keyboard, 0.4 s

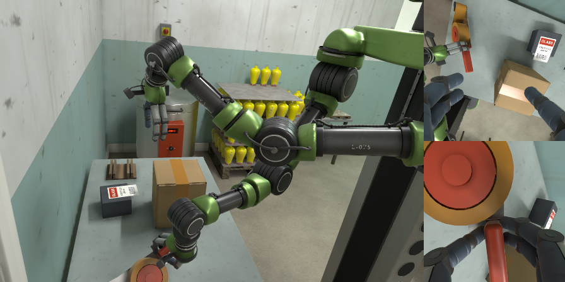R -75 685 663, -49 73 48, -65 -67 35, 15, tips 0 -17 145, 12 15 146, -12 16 146. L -136 342 797, 1 100 -1, -48 1 88, 80, tips 0 49 146, 12 -48 147, -12 -48 147. Base. Camera 785, 5 41 91, 99 -11 0

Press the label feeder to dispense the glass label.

R> a14 f20 w23 k14 l8 x15 L> x1
